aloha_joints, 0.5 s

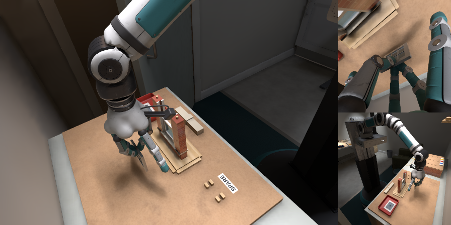R joints 2 68 56 1 54 -15, 767 -20 125, 2 1 -100, 97 22 3, 3, tips 0 -9 147, 95 -31 143, 7 8 147, -5 7 148, -89 -29 145. Torso joints 861. Camera 747 347 551, -16 -72 -67, -94 31 -11
[0.033, 1.185, 0.984, 0.013, 0.945, -0.267, 0.02, 0.000, -0.009, 0.147, 0.095, -0.031, 0.143, 0.007, 0.008, 0.147, -0.005, 0.007, 0.148, -0.089, -0.029, 0.145, 0.861]

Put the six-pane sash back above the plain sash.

[0.096, 0.791, 1.456, 0.234, 0.640, -0.492, 0.00, 0.000, 0.004, 0.139, 0.095, -0.031, 0.143, -0.001, -0.001, 0.140, 0.004, -0.005, 0.138, -0.089, -0.029, 0.145, 0.860]
